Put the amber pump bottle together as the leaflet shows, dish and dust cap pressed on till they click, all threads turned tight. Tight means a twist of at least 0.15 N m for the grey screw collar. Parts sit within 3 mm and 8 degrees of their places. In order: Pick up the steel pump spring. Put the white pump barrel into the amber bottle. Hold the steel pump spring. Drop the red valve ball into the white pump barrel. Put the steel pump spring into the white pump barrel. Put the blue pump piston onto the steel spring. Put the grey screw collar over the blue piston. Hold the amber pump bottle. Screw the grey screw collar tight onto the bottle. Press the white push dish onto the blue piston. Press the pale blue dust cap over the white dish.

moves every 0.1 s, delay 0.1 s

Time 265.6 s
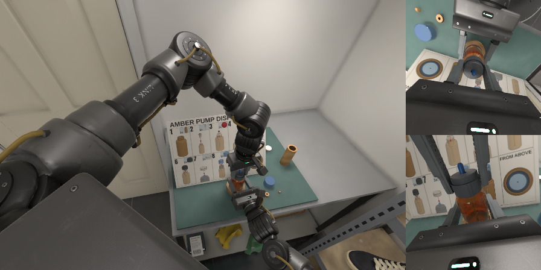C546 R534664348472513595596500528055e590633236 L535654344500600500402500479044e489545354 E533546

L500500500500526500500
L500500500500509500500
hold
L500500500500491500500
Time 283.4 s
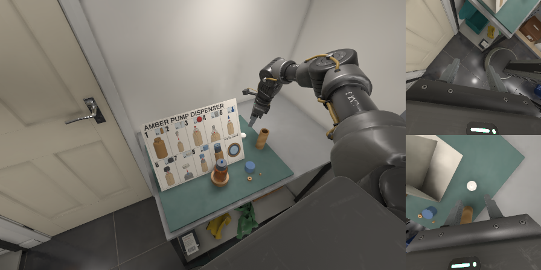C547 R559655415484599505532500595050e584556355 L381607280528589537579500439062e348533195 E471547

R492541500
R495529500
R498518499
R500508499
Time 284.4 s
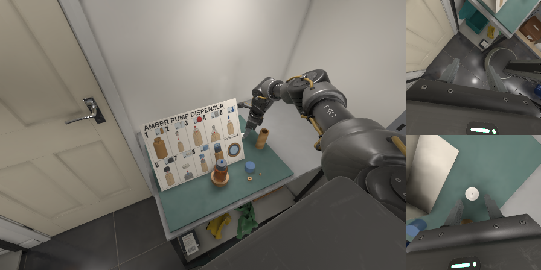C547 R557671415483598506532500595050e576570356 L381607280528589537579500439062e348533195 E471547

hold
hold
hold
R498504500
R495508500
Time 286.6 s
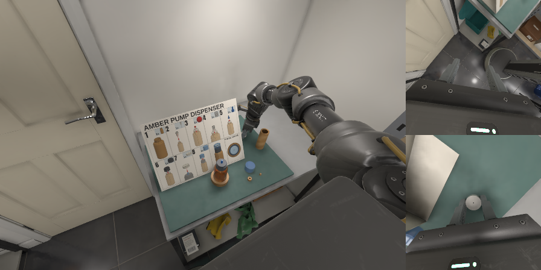C547 R554675416484599506531500595033e571574356 L381607280528589537579500439062e348533194 E471547

R503450501499499500500
R503447500499498500500
R503445501
R503445501500498500500
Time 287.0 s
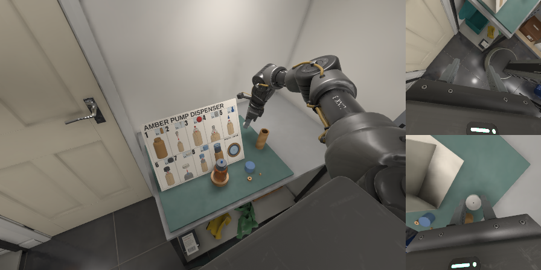C547 R555655416484599505530500596033e578559357 L381607280528589537579500439062e348533195 E471547

R503446500499498500500
R501446498
R495450494499501500500
R488454489500505500500
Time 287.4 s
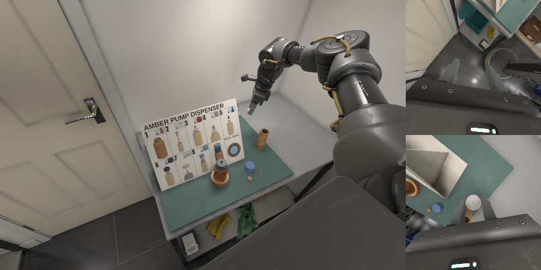C547 R556633416484599505527500596033e583544355 L381607280528589537579500439062e348533195 E471547

R480459483500509500500
R474462478499512500500
R470466475499514500500
R467468472500515499500e504481494
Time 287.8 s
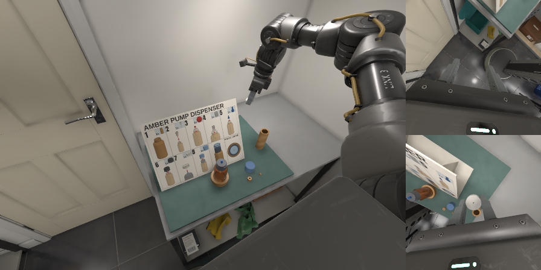C547 R549615410484598507538500592033e589535352 L381607280528589537579500439062e348533195 E471547

R468477470500515499500e500483496
R469484467499515500500e499484496
R472497465499515501500e498490498
R474507462500514500500e498497500
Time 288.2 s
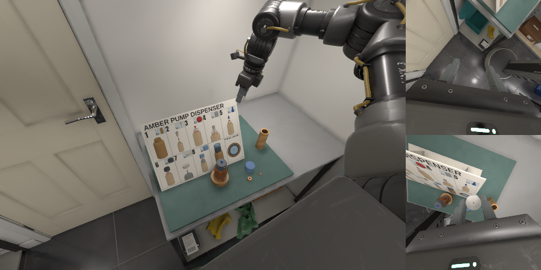C547 R536605397487599510558499582033e590528350 L381607280528589537579500439062e348533195 E471547

R477516460500514500500e496505503
R477522458499514500500e493507505
R478524458499514501500e487509507
R479527458500515500500e484510509
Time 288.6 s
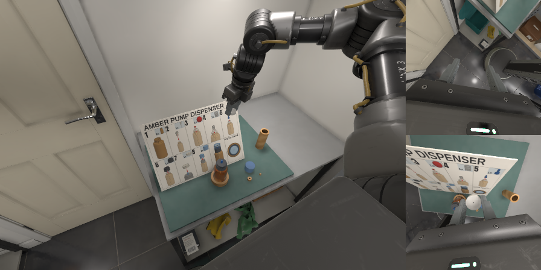C547 R525610381489599513573499568033e588528351 L381607280528589537579500439062e348533195 E471547

R484529459500514500500e482511509
R490532460500513500500e482514509
R496535462500513500500e482516508
R499538464500512501500
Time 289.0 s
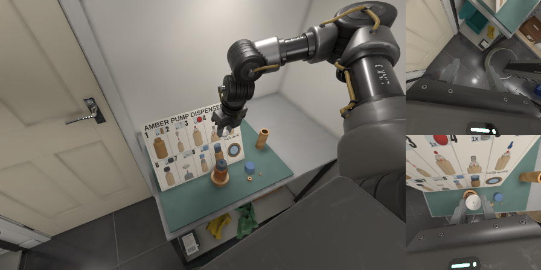C547 R519623363492599515585499552033e581533354 L381607280528588537579500439062e348533195 E471547

R501535472500510501500
R501530479499507500500
R501521489
R500513496500501500500
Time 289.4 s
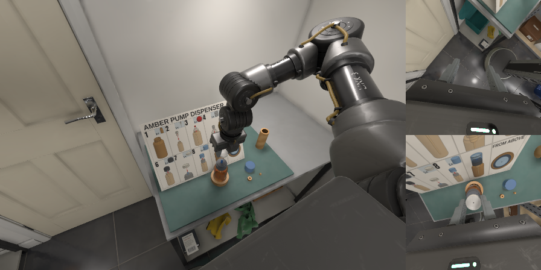C547 R518636351493599516592500539033e574541357 L381606280528589537579500439062e348533195 E471547

hold
hold
R501500500
hold
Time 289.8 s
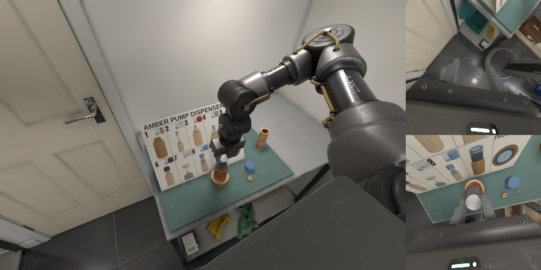C547 R518640350493599516592500538033e573543358 L381607280528589537579500439062e348533195 E471547

hold
hold
R499502501
R498503502
R498505502
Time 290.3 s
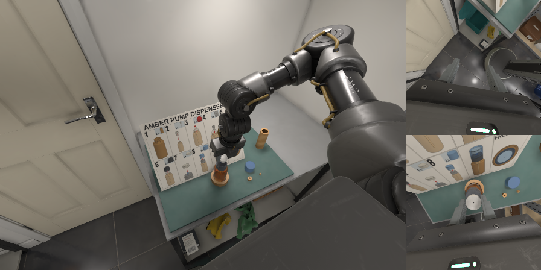C547 R518640350494599516592500538033e573544358 L381607280528589537579500439062e348533195 E471547

R499507502
R500509501
R500508500
R500508500
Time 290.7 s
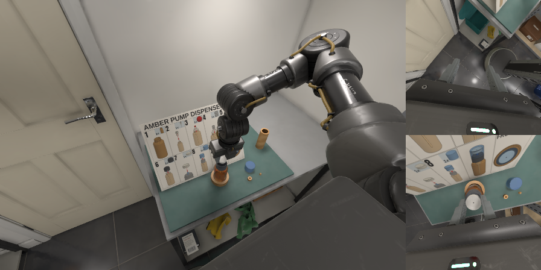C547 R518643351494599516592500538033e573546358 L381607280528589537579500439062e348533195 E471547

R500508500
R500509500
R501509501
R501509501
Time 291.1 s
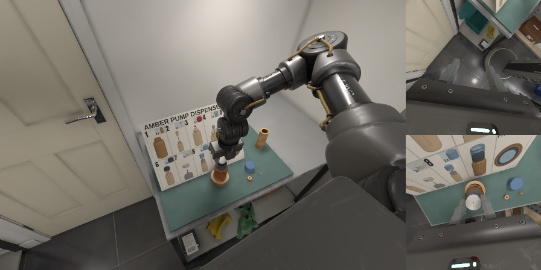C547 R518644351493598517592500538034e572547359 L381607280528588537579500439062e348533195 E471547

R501507501
R501502500
R501498500
hold
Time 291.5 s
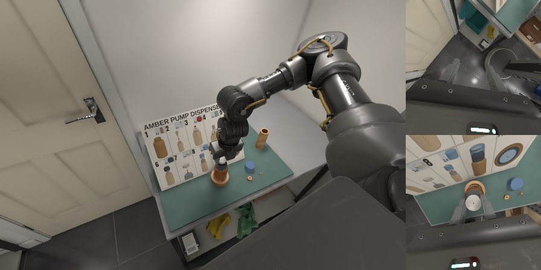C547 R518644351493598516592500538033e573547358 L381607280528588537579500439062e348533195 E471547

R500498500
hold
hold
hold
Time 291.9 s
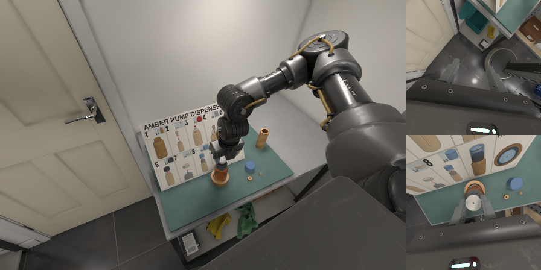C547 R518644351494599516592500538033e573547358 L381606280528589537579500439062e348533195 E471547

hold
R500500500500500500517
hold
hold
hold
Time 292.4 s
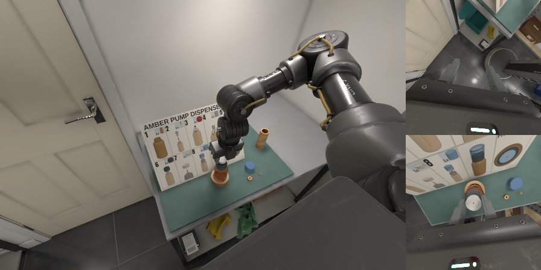C547 R518644351493599516592500538043e573547358 L381606280528589537579500439062e348533194 E471547

hold
hold
R501493501500501500500
R502480501e503482498
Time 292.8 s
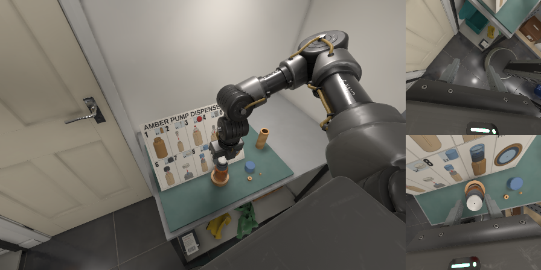C547 R518644351494599516592500538050e573547358 L381607280528589537579500439062e348533195 E471547

R510475504502505501507
R523482509505511501500
R534493513507516501512
R537502515507517501500
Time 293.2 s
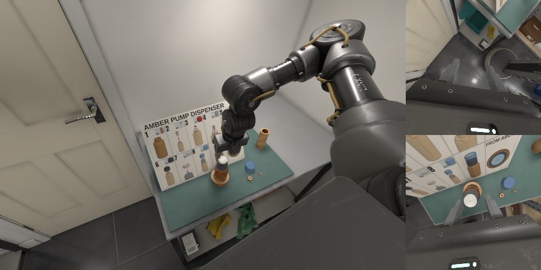C547 R523636353494598520595500530055e578541357 L381607280529588537579500439062e348533195 E471547

R536512514507518501503
R534522511507518500500
R533529509508518499500
R532534508508517499500e507522499
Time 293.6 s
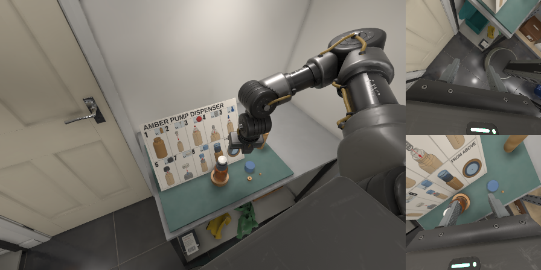C547 R537640358499595530600500505065e588545353 L380606280528589537579500439062e348533194 E471547

R532537507507517499505
R530536507507517500500e510529496
R525535505506514500500e509532494
R515533503504508500500
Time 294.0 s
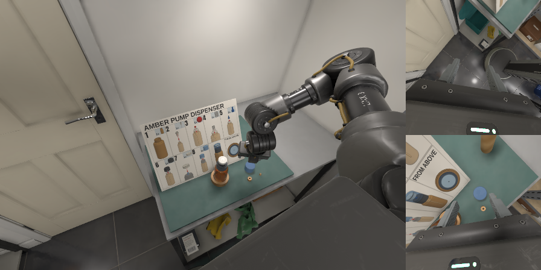C547 R550655362509592539598499480070e592556352 L381607280528588537579500439062e348533195 E471547

R506527501
R502519500500501500500
R500510499
R499504499500500500500
